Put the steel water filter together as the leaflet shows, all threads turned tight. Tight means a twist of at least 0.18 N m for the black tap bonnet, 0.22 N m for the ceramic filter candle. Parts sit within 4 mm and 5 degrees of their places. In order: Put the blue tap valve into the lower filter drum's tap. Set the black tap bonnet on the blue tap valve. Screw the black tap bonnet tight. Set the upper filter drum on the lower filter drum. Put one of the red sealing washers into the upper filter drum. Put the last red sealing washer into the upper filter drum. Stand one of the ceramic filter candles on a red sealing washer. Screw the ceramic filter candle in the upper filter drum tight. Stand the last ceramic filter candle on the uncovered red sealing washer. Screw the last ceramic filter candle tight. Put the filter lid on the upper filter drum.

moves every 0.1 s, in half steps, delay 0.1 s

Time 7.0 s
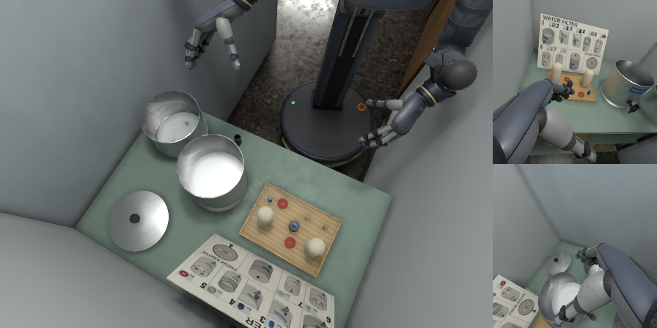C569 R468634364493564423403515521096t515488623i521606624m504606625r487607622l472604602e447608456 L567680349428565524527494596096t515512623i521394624m504394625r487393622l472396602e643696416

hold
Lm500502500
Li498500500m500519499r500511501l500502501
Li496500500m500544485r500542494l502524507
Li495500500m502554462r502563467l506554496
Lm502539457r503549448l507560468
Li498500500m502516470l505537455
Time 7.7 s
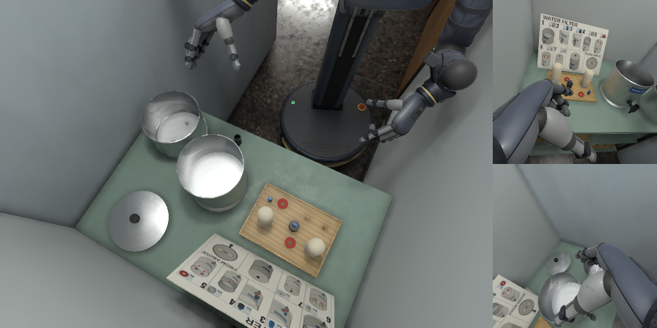C569 R468634364493564423403515521096t515488623i521606624m504606625r487607622l472604602e447608456 L567680349428565524527494596076t515512623i517395624m505448598r489451601l476439605e643696416

Ll501510466
Lm500501494l500500486
Lm500500496r500500498l500498495
Lm500500497r500499496l500499497
Re498512497
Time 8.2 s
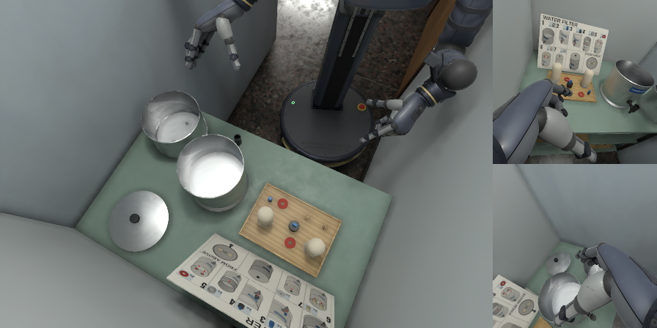C569 R468634364493564423403515521096t515488623i521606624m504606625r487607622l472604602e447608456 L567680349428565524527494596072t515512623i515394624m506456575r490460569l479461561e643696416

Lr500500498
Re496514495
hold
Re499510496
hold
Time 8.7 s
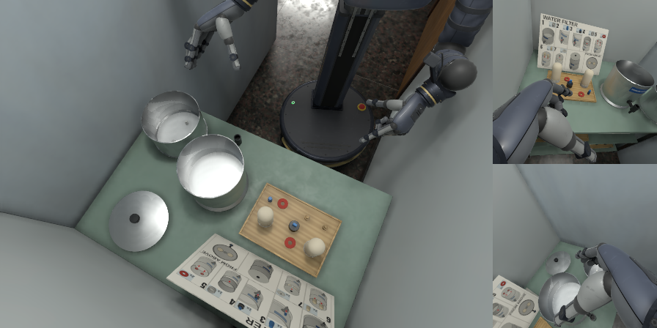C569 R468634364493564423403515521096t515488623i521606624m504606625r487607622l472604602e446611456 L567680349428566524527494596072t515512623i515394624m506456574r490460567l478461560e643696416

hold
Re499508498 Le500498500
hold
hold
hold
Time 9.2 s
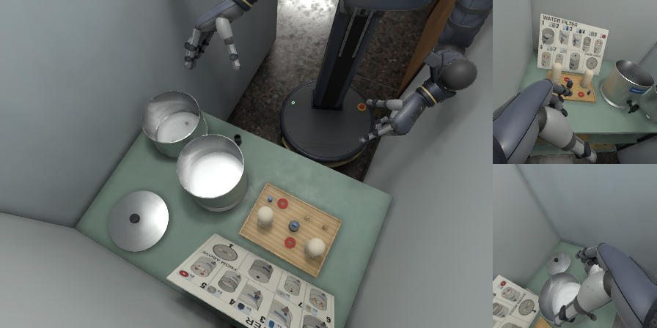C569 R468634364493564423403515521096t515488623i521606624m504606625r487607622l472604602e446613455 L567680349428565524527494596072t515512623i515394624m506456574r490460567l478461560e643696415

Re499502498
Re499504498
hold
Re499500498
Re499500498
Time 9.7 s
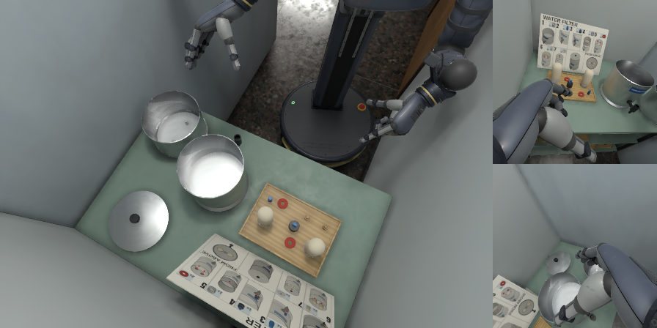C569 R468634364493564423403515521096t515488623i521606624m504606625r487607622l472604602e446614455 L567680349428566524527494596072t515512623i515394624m506456574r490460567l478461560e643696415

Re499500498
Re499502498
Re499500498
Re500500497
Re500500497
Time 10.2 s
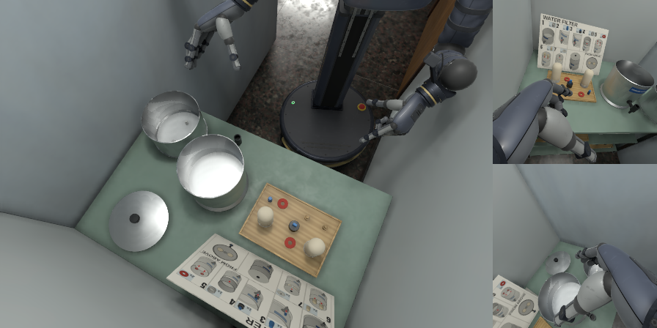C569 R468634364493564423403515521096t515488623i521606624m504606625r487607622l472604602e446614455 L567680349428565524527494596072t515512623i515394624m506456574r490460567l478461560e643696415

Re500502497
Re500502497
Re500502497
Re500502497
Re500502497
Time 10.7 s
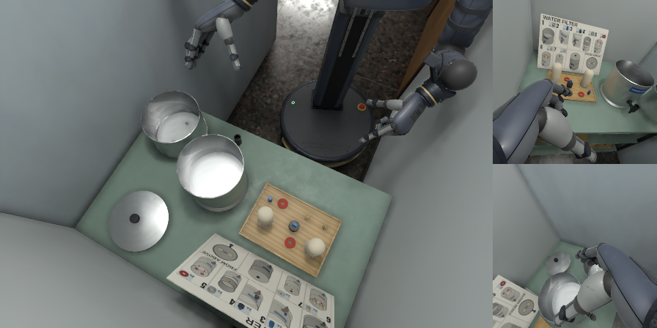C569 R468634364493564423403515521096t515488623i521606624m504606625r487607622l472604602e446614455 L567680349428565524527494596072t515512623i515394624m506456574r490460567l478461560e643696415

Re497502500
Re497502500
Re498500501
Re500500497
Re500500500
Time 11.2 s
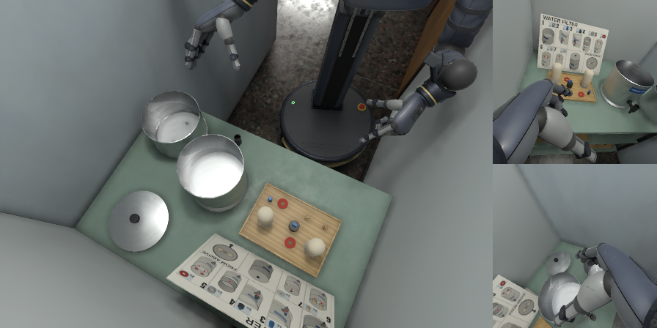C569 R468634364493564423403515521096t515488623i521606624m504606625r487607622l472604602e446614455 L567680349428565524527494596072t515512623i515394624m506456574r490460567l478461560e643696415

Re500502500
Re500500500
Re500500500
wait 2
R500502500
R493518498
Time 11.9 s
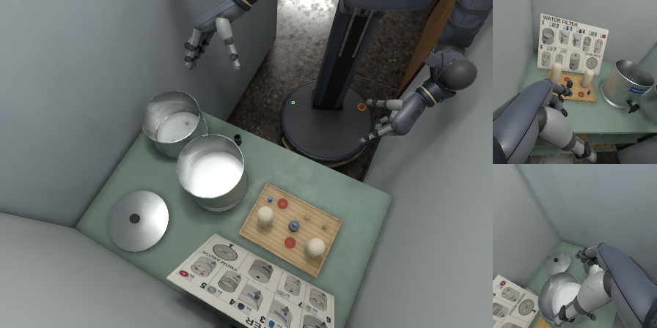C569 R468634364493564423403515521096t515488623i521606624m504606625r487607622l472604602e446615455 L567680349428565524527494596072t515512623i515394624m506456574r490460567l478461560e643696415

R484540495
R474568495497500502500
R471586495494500502500
R480570497494498502500
R491544502
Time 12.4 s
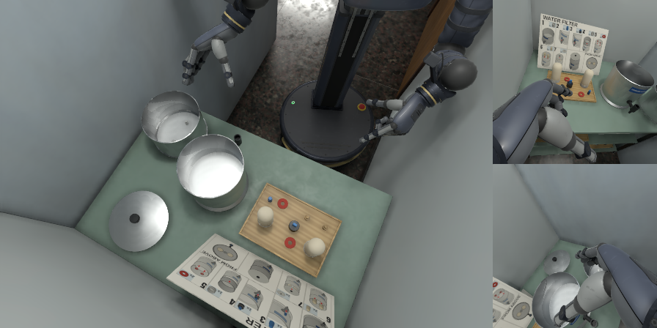C569 R462649362493562422403515520096t515488623i521606624m504606625r487607622l472604602e447615460 L567680349428566524527494596072t515512623i515394624m506456574r490460567l478461560e643696415

R498530504497500502500
R500528503
R500530503498500501500
R497530502498500501500
R497530502497500502500e500508503 Le500500500
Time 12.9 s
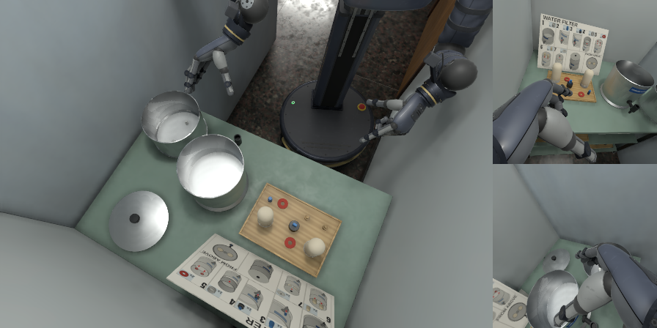C569 R461658363492560420403514519096t515488623i521606624m504606625r487607622l472604602e447614461 L567680349428565524527494596072t515512623i515394624m506456574r490460567l478461560e643696415

R497528502e501520504 Le500500500
R501526504497500500500e502528509 Le500500500
R505524506497500500500e505530509
R506524508498500501500e505530509
R508526507498498501500e505530509
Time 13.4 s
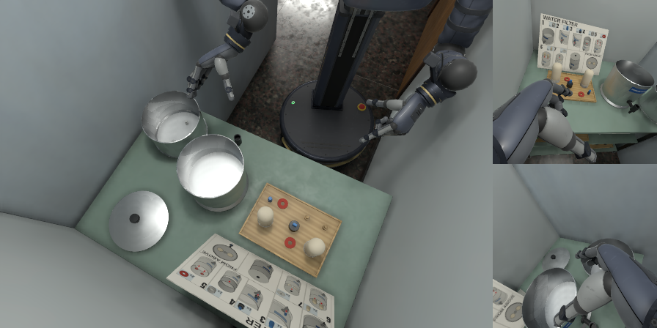C569 R461665364492557418403513519096t515488623i521606624m504606625r487607622l472604602e447620462 L567680349428566524527494596072t515512623i515394624m506456574r490460567l478461560e643696415

R508524507e505526509
R506522508e503520508
R504512505500500500500e502512503
hold
hold
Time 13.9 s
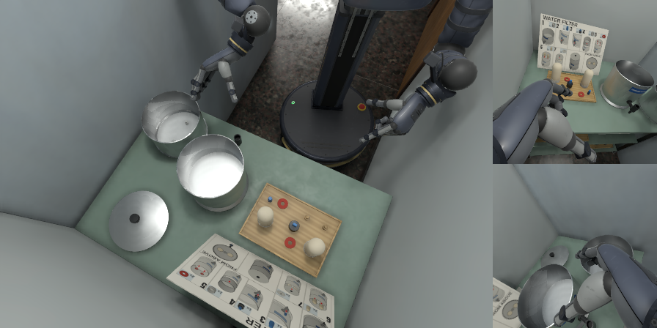C569 R463670365492556418402513518096t515488623i521606624m504606625r487607622l472604602e448625464 L567680349428565524527494596072t515512623i515394624m506456574r490460567l478461560e643696415

hold
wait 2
R500500500501498502500
R502500499501496504500
R500498497503496508500
R501496494506494511500
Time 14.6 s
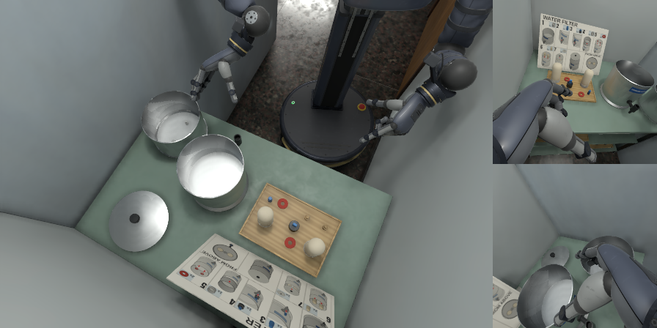C569 R463670365493557418402511516096t515488623i521606624m504606625r487607622l472604602e448626464 L567680349428565524527494596072t515512623i515394624m506456574r490460567l478461560e643696415

R502494493507490515500
R505494491506488518500e495482481
R507494490509486521500e493478481
R510496487510484523500e493480475
R515496483511482524500e495484474
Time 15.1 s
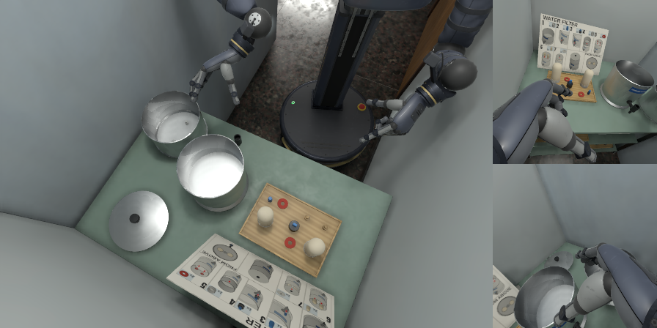C569 R464668363491561421400494506096t515488623i521606624m504606625r487607622l472604602e447622460 L567680349428565524527494596072t515512623i515394624m506456574r490460567l478461560e643696415

R520498480512478526500e494486469
R524498479512476529500
R533502477513474530500
R540506477513472530500e499494456
R546510475512472529500e500506457 Le499504496
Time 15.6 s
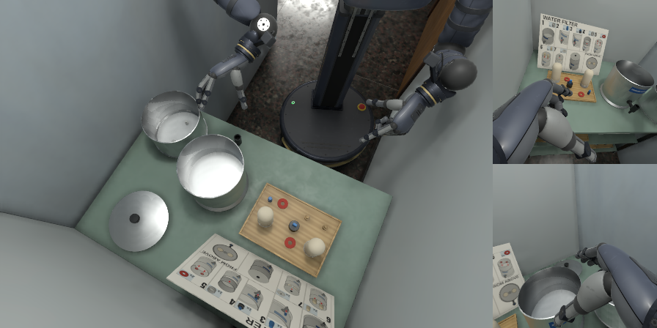C569 R471669357491568427407469482096t515488623i521606624m504606625r487607622l472604602e446618451 L567680349428566524527494596072t515512623i515394624m506456574r490460567l478461560e643696415

R553514474512470529500e501512456
R564520475512468529500e504516449
R568522477511468527500e506524450
R572526482510468525500e509534455
R576528487507470525500e510544457
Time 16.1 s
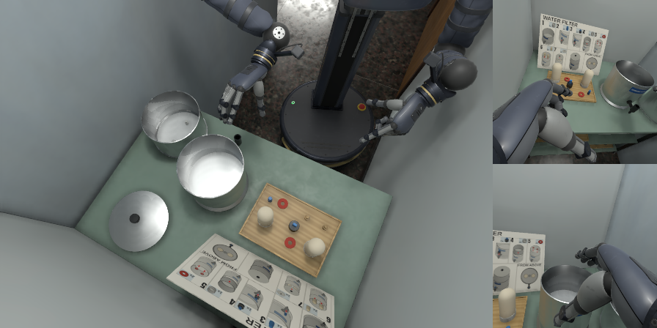C569 R487673351493573432427450454096t515488623i521606624m504606625r487607622l472604602e447621438 L567680349428566524527494596072t515512623i515394624m506456574r490460567l478461560e643696415

R578528493504472522500e511548461
R579528497505472519500e516552468
R580528502503474518500e520562474
R578528506501478514500e523568480
R571526511501482512500e523568490
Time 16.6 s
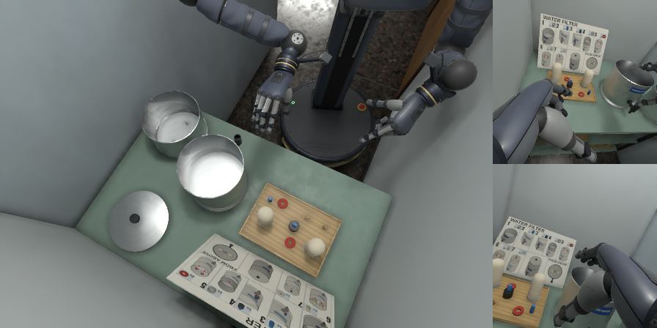C569 R508681350495574433452440436096t515488623i521606624m504606625r487607622l472604602e451635428 L567680349428566524527494596072t515512623i515394624m506456574r490460567l478461560e643696415

R565522513500484510500e526570500
R559520518500488510500e529572508
R551520521500492510500e531570514
R544518521499496508500e533568523
R534516522499500508500e533566530
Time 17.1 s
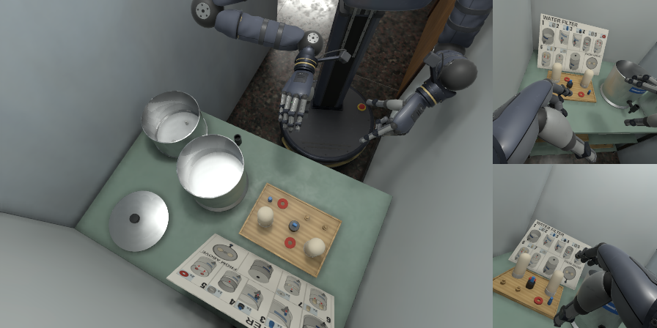C569 R524687355495574433465436431096t515488623i521606624m504606625r487607622l472604602e458654428 L567680349428565524527494596072t515512623i515394624m506456574r490460567l478461560e643696415

R526514523501502507500e533560536
R520514523501504507500e533554540
R514514525503506508500e535550542
R507514525503508508500e533544543
R503512523503508508500e531538544
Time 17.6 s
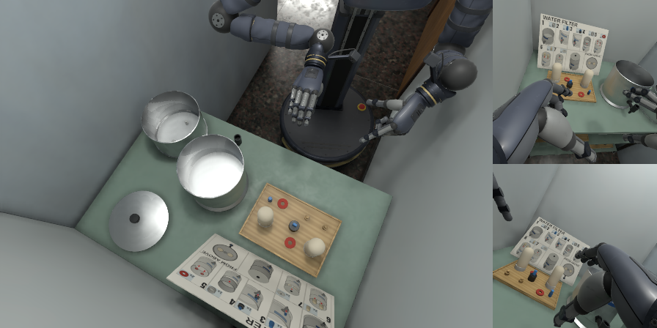C569 R529691361487575435467435432096t515488623i521606624m504606625r487607622l472604602e467670438 L567680349428565524527494596072t515512623i515394624m506456574r490460567l478461560e643696415

R499512521505508509500e530532542
R494510522505510509500e526526540
R493510520505510506500e524520537
R493510518505508506500e521516534
R494508515505506506500e518514529
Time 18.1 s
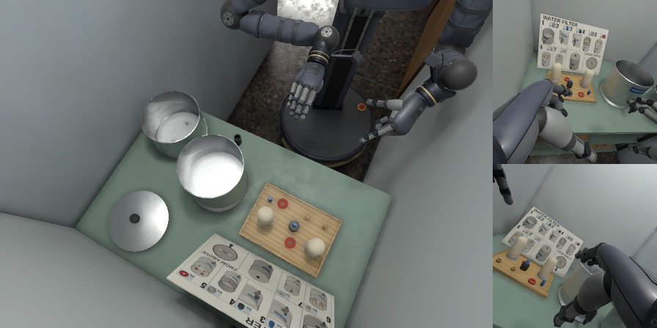C569 R528694367477576439466435432096t515488623i521606624m504606625r487607622l472604602e475678449 L567680349428565524527494596072t515512623i515394624m506456574r490460567l478461560e643696415

R495506514504506505500e516512523
R496504511e511506517
R496504505501502502500e506504511
R497502502501502502500
hold
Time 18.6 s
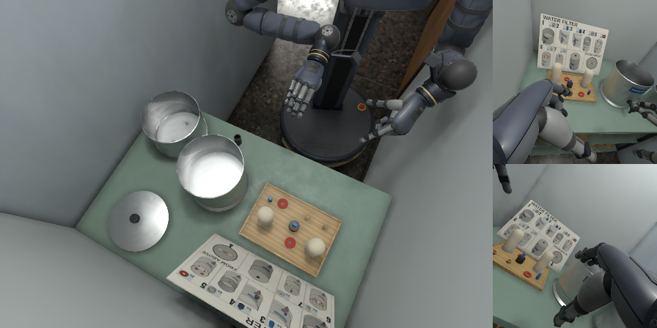C569 R526696370472577442466436431096t515488623i521606624m504606625r487607622l472604602e478681455 L567680349428565524527494596072t515512623i515394624m506456574r490460567l478461560e643696415

hold
hold
B496500497
B483500487
B468501474
B457501465
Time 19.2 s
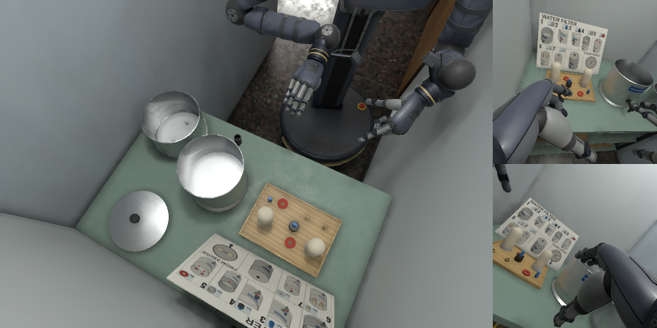C569 R525696372470577443465436431096t515488623i521606624m504606625r487607622l472604602e478681460 L566681351429565525528493596072t515512623i515394624m506456574r490460567l478461560e643696417

B456501464
B463501471
R501502494 B478501482
R500504487 B494500493
B505500492
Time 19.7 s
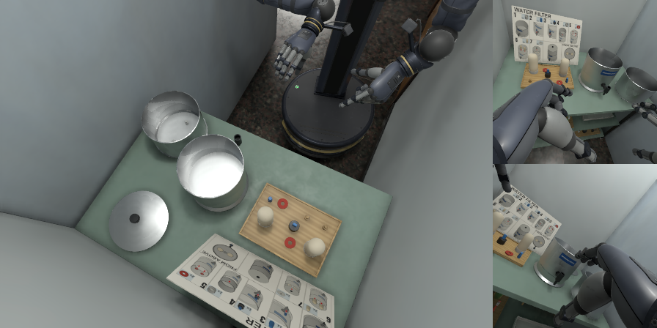C569 R519695402464576446458435437096t515488623i521606624m504606625r487607622l472604602e482681491 L557679376432566532538494592072t515512623i515394624m506456574r490460567l478461560e641696430

B510500481
R498500501 B514500468
B517500457
L497500502 B521499448
B524499440
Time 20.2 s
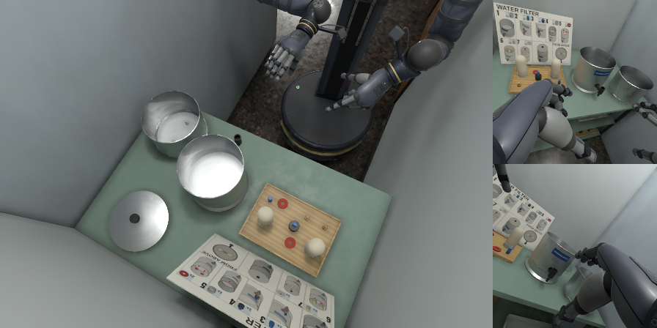C569 R511695402460577450452436440096t515488623i521606624m504606625r487607622l472604602e482681495 L547680373435565538546494588072t515512623i515394624m506456574r490460567l478461560e635696421

R498502497 B527499434
B529498428
B531498423
R498500504 B532498421
B533498420
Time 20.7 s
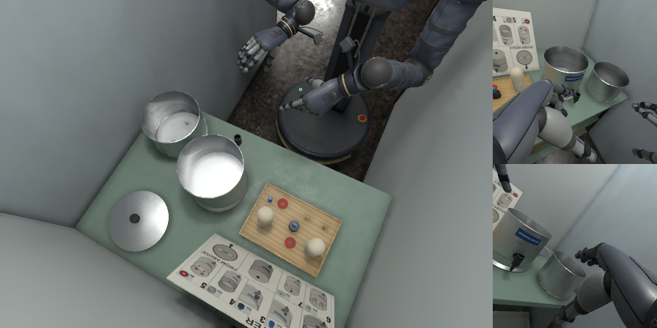C569 R489695410449577462439436454096t515488623i521606624m504606625r487607622l472604602e484681508 L516680373447565554567494574072t515512623i515394624m506456574r490460567l478461560e613696398

R500500500 B533497419
B531497422
B530498427
B528498434
B525498438
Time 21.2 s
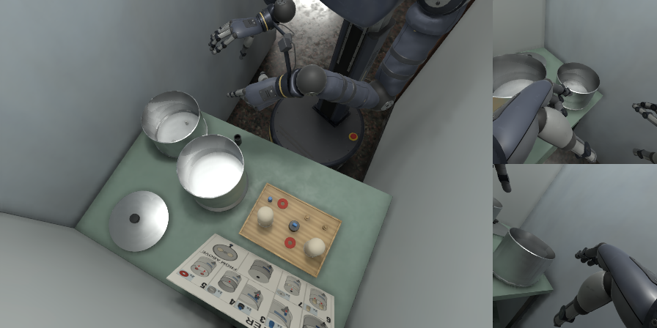C569 R466696427440577478428436474096t515488623i521606624m504606625r487607622l472604602e490681522 L481680383465565567586494551072t515512623i515394624m506456574r490460567l478461560e582696379

B522498445
B519499455
B515499466
R502498499 L502498499 B510499475
B506499485
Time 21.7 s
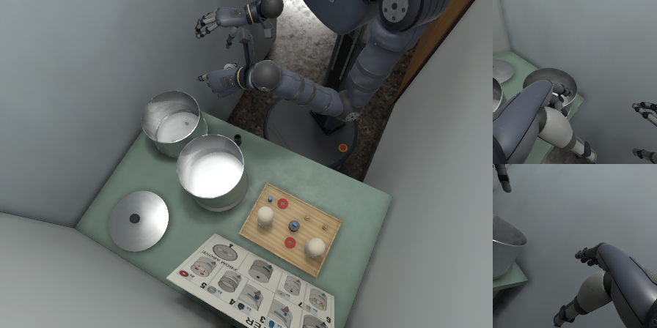C569 R454696441437577490424436488096t515488623i521606624m504606625r487607622l472604602e496681529 L461680395478566572594494534072t515512623i515394624m506456574r490460567l478461560e559696371

R503498498 L503498498
hold
hold
R500500500
hold
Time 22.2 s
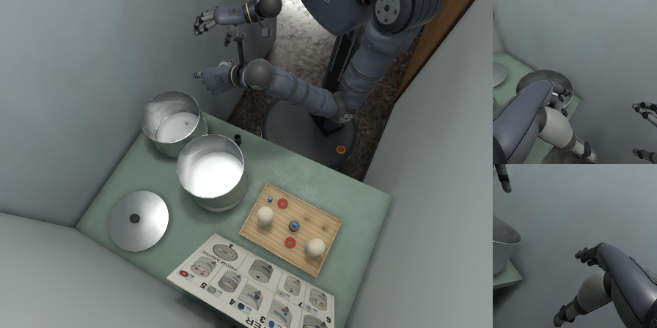C569 R454695442436577492424436490096t515488623i521606624m504606625r487607622l472604602e497681530 L459680397480565573595494532072t515512623i515394624m506456574r490460567l478461560e556696370

hold
hold
L507498480500492500500t500498501i500502501e513498477 B500500500
L515498453497482500500t500490502i500510502e528494451
L523498424495472496500t500488501i500512501e540490431
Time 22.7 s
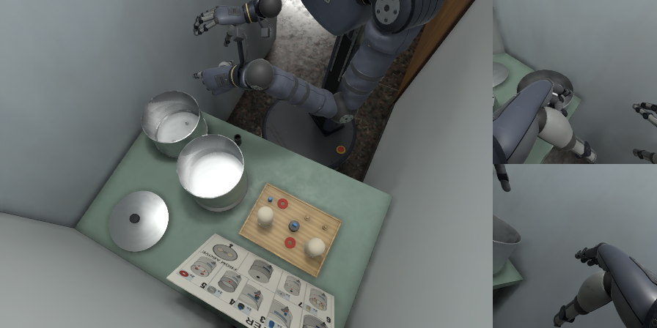C569 R453696442436577492424436490096t515488623i521606624m504606625r487607622l472604602e497681530 L459680395478566572594494534071t515512623i515395624m506456574r490460567l478461560e557696369

L531498406494464492500t500487501i500511500e540490444
L537498393492456486500i500506499e536492467
L540502391493450481500i500509499
L543506396493448481500t500497498i500511500
L546512399495448481500t500493499i500511500
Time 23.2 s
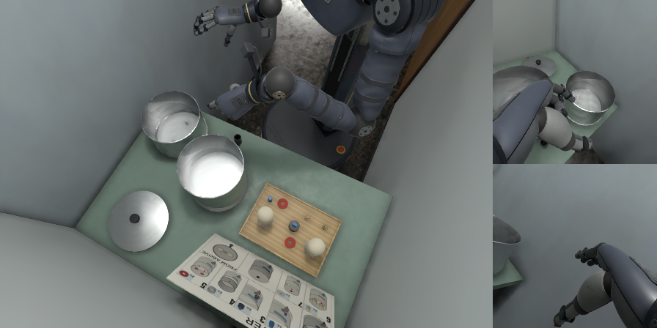C569 R453695442436577492424436490096t515488623i521606624m504606625r487607622l472604602e497681530 L467680369462573557575489565047t515496625i515412626m506456574r490460567l478461560e567694357

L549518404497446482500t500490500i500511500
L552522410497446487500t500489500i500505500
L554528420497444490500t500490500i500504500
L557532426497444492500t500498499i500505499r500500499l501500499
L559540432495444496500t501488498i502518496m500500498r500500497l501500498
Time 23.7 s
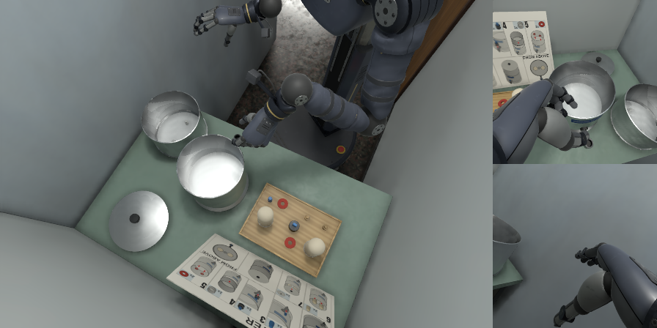C569 R453695442436577492424436490096t515488623i521606624m504606625r487607622l472604602e497681530 L480685344449580532533483593027t515483625i515426626m506456574r490460567l478461560e575694358

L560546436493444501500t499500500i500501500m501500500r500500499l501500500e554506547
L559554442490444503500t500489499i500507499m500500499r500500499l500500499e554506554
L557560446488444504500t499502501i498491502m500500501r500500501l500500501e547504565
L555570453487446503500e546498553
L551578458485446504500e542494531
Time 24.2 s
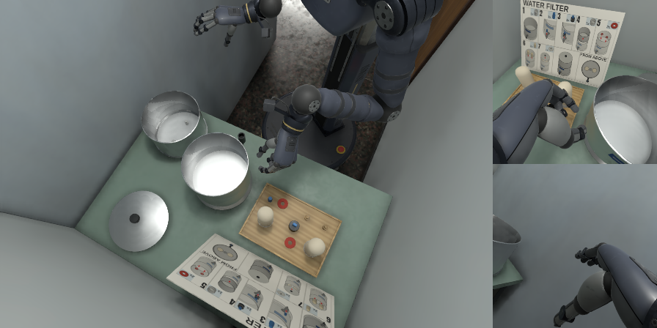C569 R453695442436577492424436490096t515488623i521606624m504606625r487607622l472604602e497681530 L496697325440580498482490598014t515474624i516435624m506456573r490460565l479461559e588696371

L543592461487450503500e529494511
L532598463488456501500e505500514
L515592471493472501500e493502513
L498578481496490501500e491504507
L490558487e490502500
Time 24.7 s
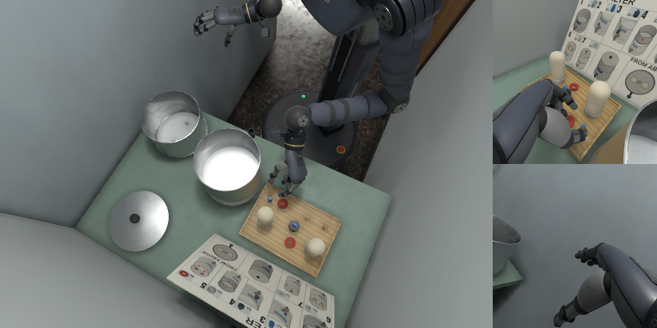C569 R453695442436577492424436490096t515488623i521606624m504606625r487607622l472604602e497681530 L506721314446577466445499584021t514478624i515428626m506456574r490460566l479461560e594695377

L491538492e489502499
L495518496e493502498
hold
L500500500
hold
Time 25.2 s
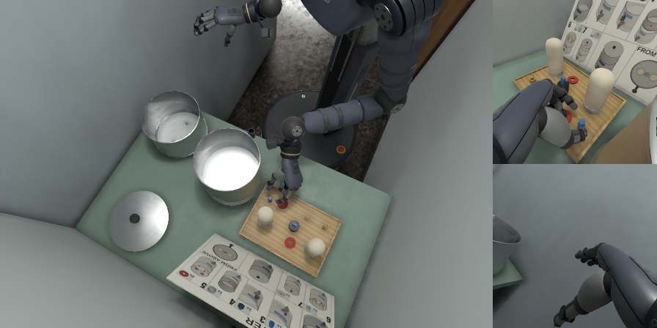C569 R453696442436577492424436490096t515488623i521606624m504606625r487607622l472604602e497681530 L504730312446576464445500583021t514478624i515428626m506456574r490460566l479461560e592696376

L500502500t500494500i500505500
L498512497500498500500i500506500e497498487
L494522495t500494500i500506500e491500482
L491526495502498499500t500495500i500506500e489500483
L491526495502498499500t500495500i500506500e488500484
L494518495t501496500i501507500e491500489
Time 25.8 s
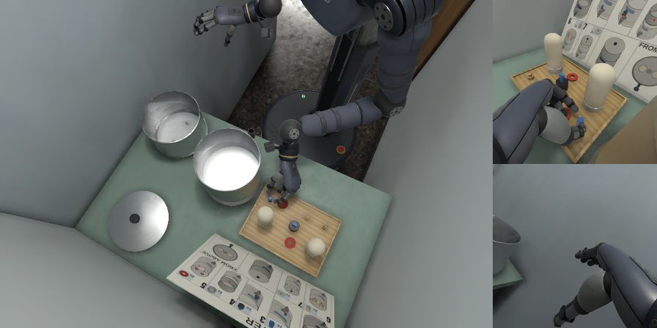C569 R453695442436577492424436490096t515488623i521606624m504606625r487607622l472604602e497681530 L503734311447577464444500583011t515471625i515435626m506456574r490460566l479461560e591696374

L499512498t500495500i501507500e496500495
Lt500495500i501507500
Lt500495500i501507500
Lt500496499i501506498
Lt501491496i502510495m500500498r500500498l500500498
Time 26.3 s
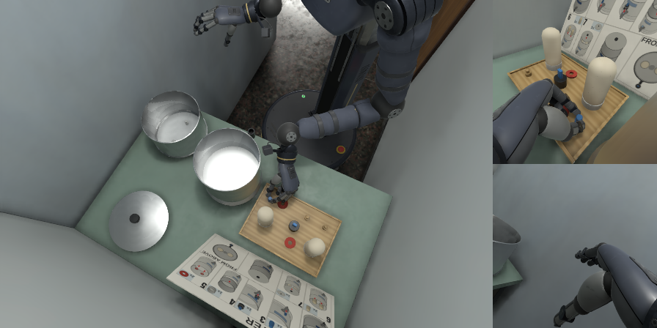C569 R453695442436577492424436490096t515488623i521606624m504606625r487607622l472604602e497681530 L502737310447577464443500582002t515466625i516442627m506456574r490460566l479461560e590696372

Lt501485494i502514493m500500497r500500497
Lt502484494m500500497r500500497l501500497
L500500500t502485495i502514495m500500497r500500497
Lm500500497r500500497l501499497
L500496500m500500497r500500497
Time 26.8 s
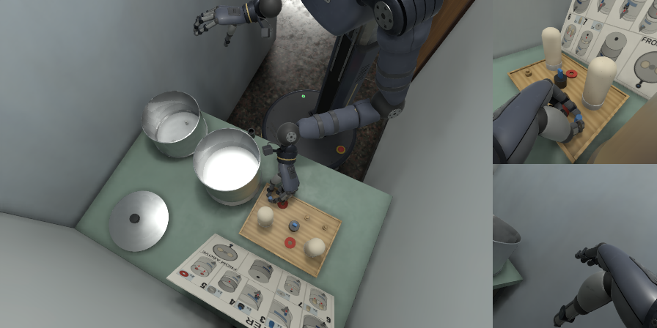C569 R453695442436577492424436490096t515488623i521606624m504606625r487607622l472604602e497681530 L502737310447577464443500582000t515465624i516444625m506456571r490460562l479461556e590696372

L500478500
L501458502m500500497r500499497l500500498
L505438514497498500500
L510426530e509500511
L514422560493494501500m500500497r499499498l500499498e511500514
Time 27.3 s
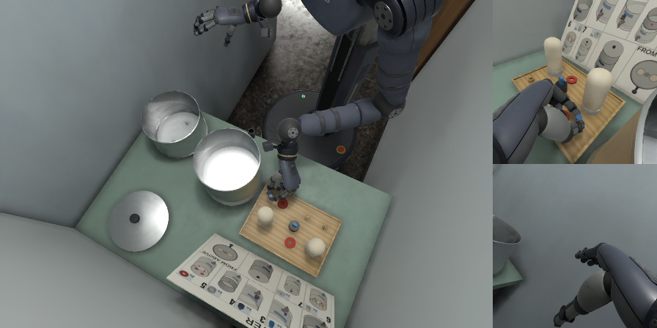C569 R453695442436577492424436490096t515488623i521606624m504606625r487607622l472604602e497681530 L503729311447577463443500582001t515465624i516444626m507456566r491459558l479460553e590696373

L513424586490492500500e508500514
L507434604490500500500e507500525
L495444608493512501500m500499499r500498499l500499499e509500531
L484454601498530501500e519496518
L477464588503544500500
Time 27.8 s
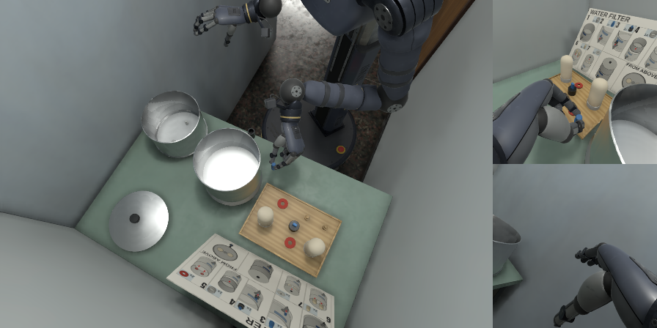C569 R453695442436577492424436490096t515488623i521606624m504606625r487607622l472604602e497681530 L504710334447574458443506582001t515465624i516444626m507456563r490458556l478459551e593695379

L472472575504552499500e529490492
L466478564506556498500
L457484559508556497500
L450492559508552497500
L451512548504542499500
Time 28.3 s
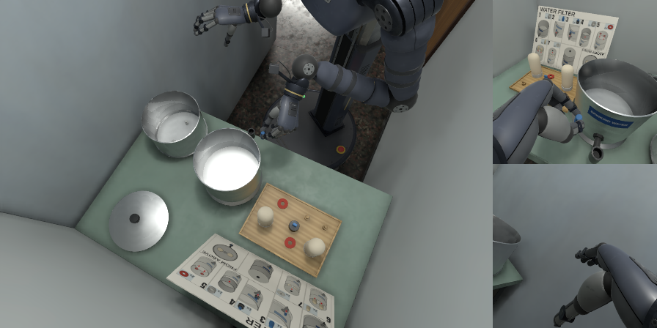C569 R453695442436577492424436490096t515488623i521606624m504606625r487607622l472604602e497681530 L496702355436576489486502599001t515465624i516444626m507455563r490457556l478458551e598694375

L460530536503528500500e489500473
L479538519502514499500
L494534505
L500520500
hold
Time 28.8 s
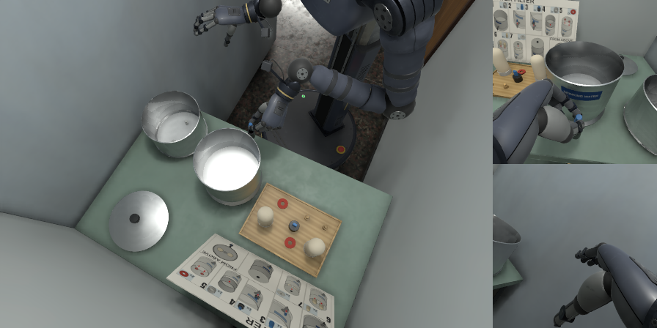C569 R453695442436577492424436490096t515488623i521606624m504606625r487607622l472604602e497681530 L487709364437577506509500600001t515465624i516444626m507455563r490457556l478458551e596694370

hold
hold
L500508497504500505500
L500516497508500507500
L502520499
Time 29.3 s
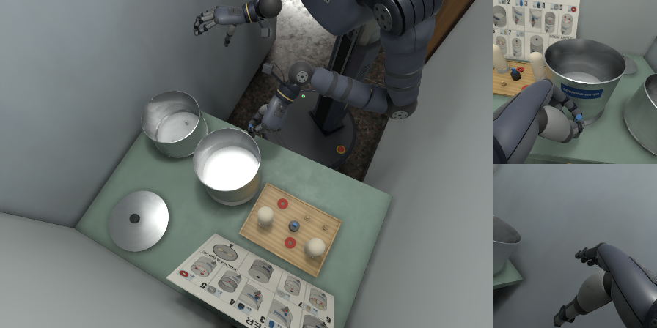C569 R453696442436577492424436490096t515488623i521606624m504606625r487607622l472604602e497681530 L487711363435576507509498600001t515465624i516444626m507455563r490457556l478458551e597693370

L502518499501500502500
L500516500
L500518500
L500516500
L500514500
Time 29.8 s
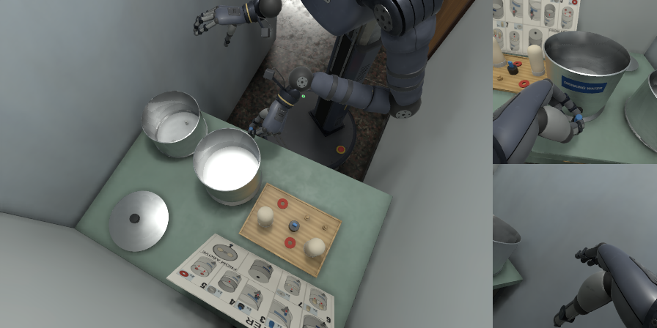C569 R453695442436577492424436490096t515488623i521606624m504606625r487607622l472604602e497681530 L487716364434575508509497600001t515465624i516444626m507455563r490457556l478458551e600692370

L500508500
hold
L500500500
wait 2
Rr500499500
Ri501500500m501500500r500480501l501492504
Ri502500500m502500500r501448487l503463506 Lt503486496
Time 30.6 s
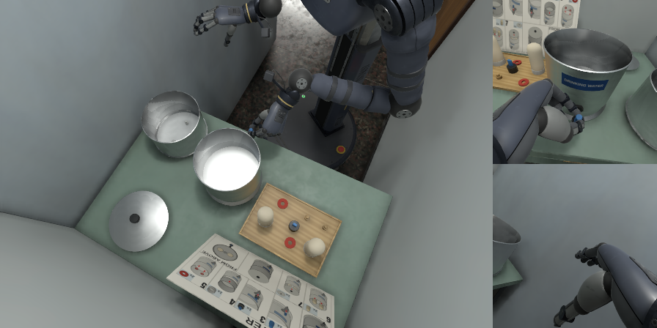C569 R453695442436577492424436490096t515488623i521606624m504606625r487605622l472604602e497681530 L487717363434575508509497600001t515465624i516444626m507455563r490457556l478458551e600692371

Ri502500500r502438457l507439486
Rr502460448l506448460
Rr502488462l504475456
Rr501499488l500497472
Rr500500498l500500492
